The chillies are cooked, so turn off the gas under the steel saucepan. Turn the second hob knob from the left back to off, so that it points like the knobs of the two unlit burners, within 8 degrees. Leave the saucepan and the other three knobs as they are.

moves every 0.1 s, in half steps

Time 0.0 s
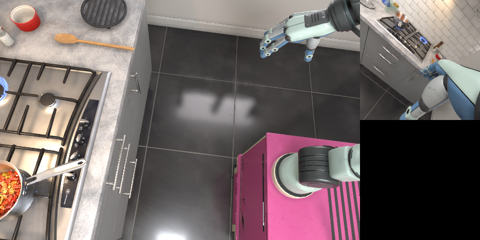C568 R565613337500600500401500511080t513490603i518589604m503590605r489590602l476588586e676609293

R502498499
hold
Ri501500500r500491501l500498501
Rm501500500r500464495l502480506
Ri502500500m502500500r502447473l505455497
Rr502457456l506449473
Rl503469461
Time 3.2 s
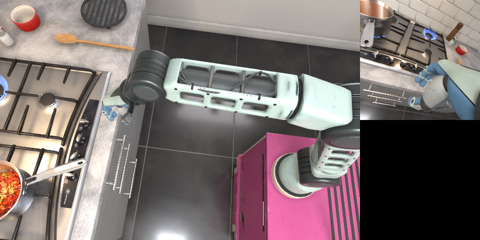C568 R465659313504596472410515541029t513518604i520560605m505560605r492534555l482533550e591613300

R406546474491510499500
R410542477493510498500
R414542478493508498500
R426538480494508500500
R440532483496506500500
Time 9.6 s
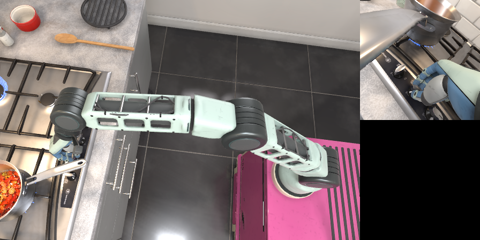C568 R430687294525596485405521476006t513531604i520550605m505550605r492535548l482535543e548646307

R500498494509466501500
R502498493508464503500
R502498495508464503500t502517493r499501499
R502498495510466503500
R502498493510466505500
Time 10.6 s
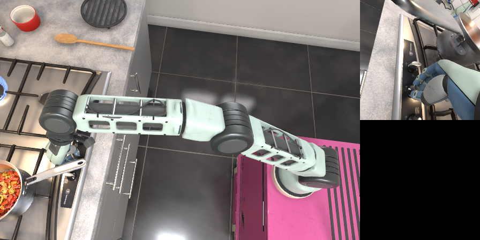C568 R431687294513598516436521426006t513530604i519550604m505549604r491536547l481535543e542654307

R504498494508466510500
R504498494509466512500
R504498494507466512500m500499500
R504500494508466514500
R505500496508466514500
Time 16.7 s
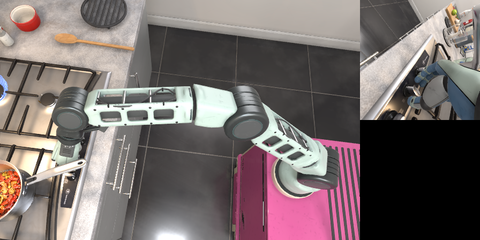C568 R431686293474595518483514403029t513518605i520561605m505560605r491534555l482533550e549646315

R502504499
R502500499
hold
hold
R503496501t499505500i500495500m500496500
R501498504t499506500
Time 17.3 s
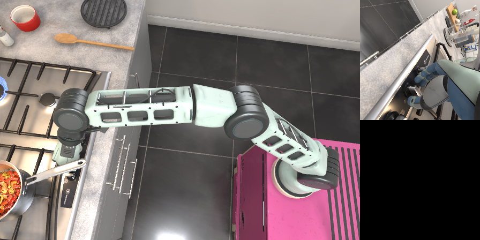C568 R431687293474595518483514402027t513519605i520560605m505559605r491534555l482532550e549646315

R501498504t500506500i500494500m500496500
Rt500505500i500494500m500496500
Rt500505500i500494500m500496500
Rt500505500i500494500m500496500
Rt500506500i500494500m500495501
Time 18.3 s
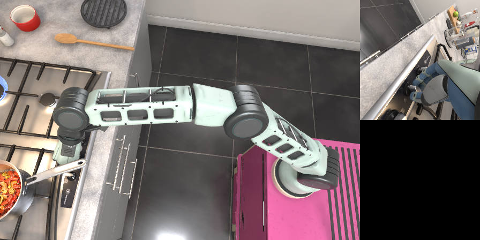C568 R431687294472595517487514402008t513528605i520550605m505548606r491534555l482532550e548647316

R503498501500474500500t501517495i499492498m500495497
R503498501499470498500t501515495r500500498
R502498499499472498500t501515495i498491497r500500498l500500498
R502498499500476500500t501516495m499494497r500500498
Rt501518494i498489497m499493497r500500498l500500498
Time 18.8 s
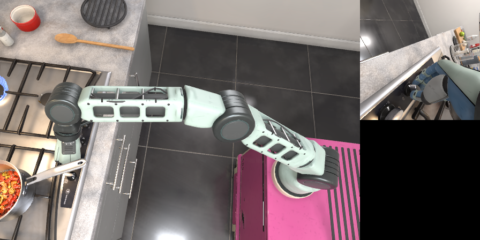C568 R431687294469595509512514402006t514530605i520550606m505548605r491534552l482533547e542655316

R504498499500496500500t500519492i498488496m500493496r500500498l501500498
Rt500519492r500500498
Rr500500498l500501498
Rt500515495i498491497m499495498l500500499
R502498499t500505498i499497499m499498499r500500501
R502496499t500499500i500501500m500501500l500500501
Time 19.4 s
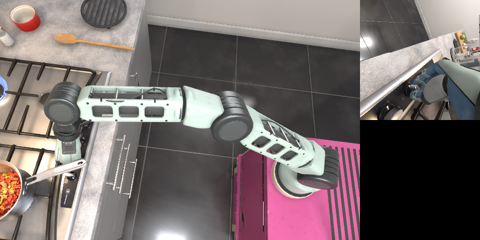C568 R431687294469595509514514402007t514529605i520550606m505547605r492534550l482534545e542656316

Rt500498500i500502500m500502500l500500501
R502494499t500497500i500503500m500504500
R502492499t500496500i500504500m500504500
R503490501t499490499i500510499m500511500r500500502l500500501
R503486501i500508499r500500503l500500502
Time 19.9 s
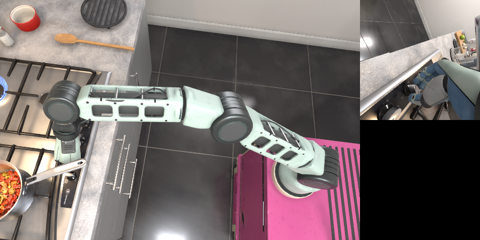C568 R431686295469595509514514402023t513522605i520558606m505556605r492534552l482534546e542656316

R505482502i500505499l500500502
R510476509t500498500i500501500r500500502l500500502
R516468519r500500502
R526466528l500500501
R537468535l500500501
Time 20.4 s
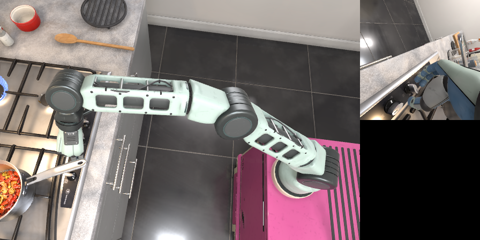C568 R436679300469595509514514402030t513518604i520561605m505560605r492534555l481534548e544653318

R552468540
R565468539
R577466539l501499501
R581468533
R582468528
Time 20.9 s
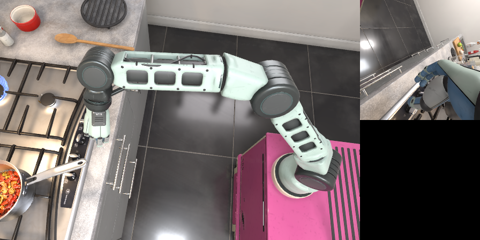C568 R455670310469595509514514402030t513518604i520561605m505560605r492534555l482533550e564634327

R577472521
R569476518
R558480512
R534488506
R511494502
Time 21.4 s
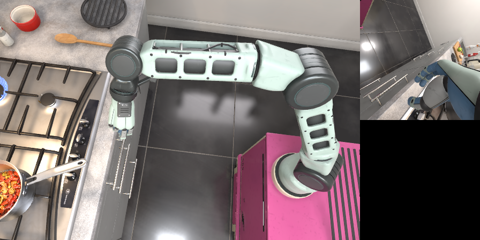C568 R469666313469595509514514402030t513518604i520561605m505560605r492534555l482533550e581623328

hold
hold
hold
hold
hold
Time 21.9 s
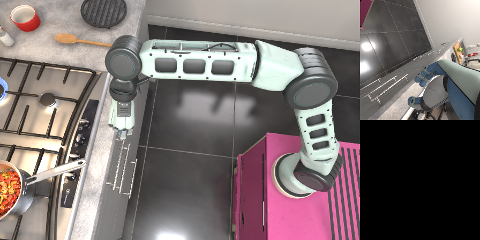C568 R468666313469595509514514402030t513518604i520561605m505560605r492534555l482533550e580623328

hold
hold
hold
hold
hold
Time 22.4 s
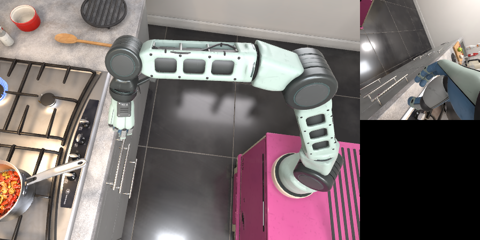C568 R468666313469595509514514402030t513518604i520561605m505560605r492534555l482533550e580623328

done
